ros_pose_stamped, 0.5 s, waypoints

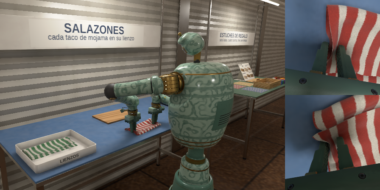R 418 -53 14, 0 7 -100, -6 100 7, 17. L 402 171 14, 1 -7 -100, 7 -99 7, 17. Base. Camera -756 1182 643, 71 -67 -24, -68 -73 2
right_pose: {position: {x: 0.4181, y: -0.0533, z: 0.0139}, orientation: {x: -0.031, y: 0.999, z: 0.033, w: 0.001}}
right_gripper: {position: 0.0169}
left_pose: {position: {x: 0.4021, y: 0.1712, z: 0.0136}, orientation: {x: 0.999, y: 0.037, z: 0.002, w: 0.034}}
left_gripper: {position: 0.0169}
base: {forward: 0.0000, left: 0.0000, turn_left: 0.000}

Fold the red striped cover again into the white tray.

right_pose: {position: {x: 0.4183, y: -0.0468, z: 0.0098}, orientation: {x: -0.031, y: 0.999, z: 0.032, w: -0.002}}
right_gripper: {position: 0.0077}
left_pose: {position: {x: 0.4026, y: 0.1650, z: 0.0095}, orientation: {x: 0.999, y: 0.038, z: 0.001, w: 0.032}}
left_gripper: {position: 0.0077}
base: {forward: 0.0001, left: -0.0001, turn_left: 0.000}
